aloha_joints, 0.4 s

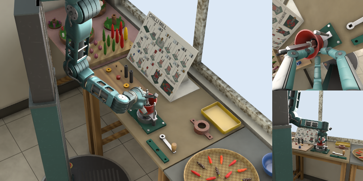R joints 51 -19 103 69 -97 82, 308 -5 123, 33 38 -87, -58 -65 -50, 21, tips 0 -20 152, 16 9 152, -16 9 152. Torso joints 789. Base. Camera 38 -1448 1590, 12 72 -68, 99 -17 0
[0.886, -0.337, 1.805, 1.201, -1.686, 1.427, 0.14, 0.000, -0.020, 0.152, 0.016, 0.009, 0.152, -0.016, 0.009, 0.152, 0.789, 0.000, 0.000, 0.000]

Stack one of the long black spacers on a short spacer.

[0.949, -0.342, 1.886, 1.205, -1.771, 1.475, 0.15, 0.000, -0.019, 0.152, 0.017, 0.009, 0.152, -0.017, 0.010, 0.152, 0.789, 0.000, 0.000, 0.000]
